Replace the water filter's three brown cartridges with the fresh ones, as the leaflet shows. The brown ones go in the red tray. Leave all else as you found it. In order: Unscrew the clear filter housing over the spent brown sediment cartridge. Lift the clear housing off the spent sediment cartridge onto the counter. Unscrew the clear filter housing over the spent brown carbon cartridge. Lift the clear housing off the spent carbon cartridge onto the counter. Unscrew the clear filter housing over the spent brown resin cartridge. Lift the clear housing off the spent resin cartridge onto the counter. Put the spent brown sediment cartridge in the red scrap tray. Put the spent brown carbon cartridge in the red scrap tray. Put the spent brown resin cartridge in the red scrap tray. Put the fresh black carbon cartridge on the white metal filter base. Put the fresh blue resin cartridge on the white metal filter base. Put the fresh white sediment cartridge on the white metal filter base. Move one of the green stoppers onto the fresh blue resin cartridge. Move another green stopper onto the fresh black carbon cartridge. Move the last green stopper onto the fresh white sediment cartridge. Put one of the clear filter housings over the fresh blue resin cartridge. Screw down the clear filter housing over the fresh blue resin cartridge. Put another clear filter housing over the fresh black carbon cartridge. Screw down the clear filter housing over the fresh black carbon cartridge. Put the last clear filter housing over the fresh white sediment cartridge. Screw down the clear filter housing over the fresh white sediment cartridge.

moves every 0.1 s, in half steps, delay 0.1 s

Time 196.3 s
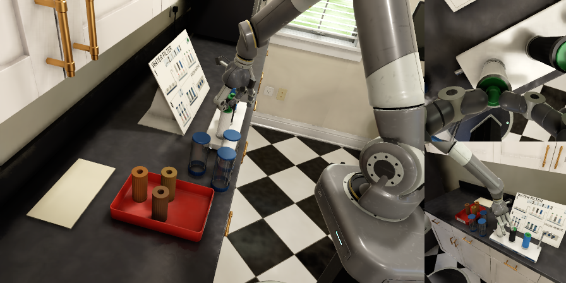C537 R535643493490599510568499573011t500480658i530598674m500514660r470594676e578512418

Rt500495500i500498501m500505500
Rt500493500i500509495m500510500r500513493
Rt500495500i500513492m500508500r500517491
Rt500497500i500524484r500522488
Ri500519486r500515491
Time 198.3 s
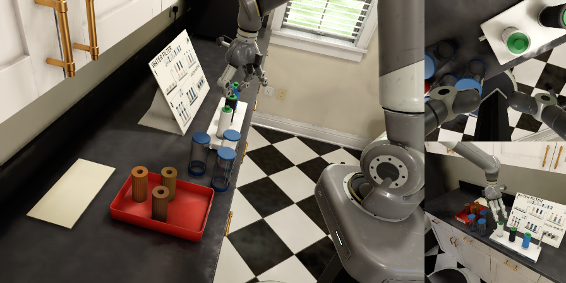C537 R536620478500600500568500573029t500472658i530623659m500525660r470624658e583504404

hold
Rt500496504i500500499m500504504r500498501
Rt500480516i500492506m500521515r500490508
Rt500456521i500480513m500545520r500482513
Rt500446515i500474515m500557513r500476514
Rt500456505i500480510m500541504
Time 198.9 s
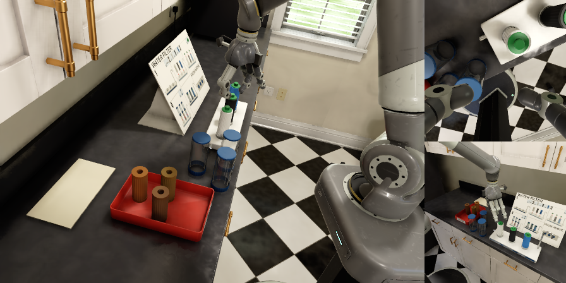C537 R536620478500600500568500573065t500456672i530611668m500545675r470611668e583504405

Rr500491504
Rt500485497m500510498r500494502
Ri500499500
Rt500498498i500498500m500500499r500494501
R501506491t500509499i500490500m500489500r500488500
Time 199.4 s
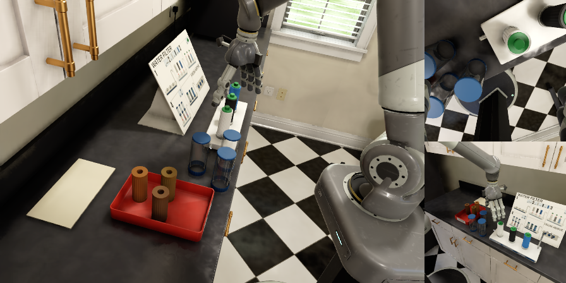C537 R536620478500600500568500573152t500409677i530591678m500589678r470592678e583504405

R502516480500498500500t500511499i500488500m500488500r500488500
R504530461500496500500t500510499i500489499m500489499r500489499
R505542443500494500500t500508499i500490499m500489499r500489499
R506550434500494500500t500507500i500489500m500489500r500489500
R505552431500494500500t500506500i500488500m500488500r500488500
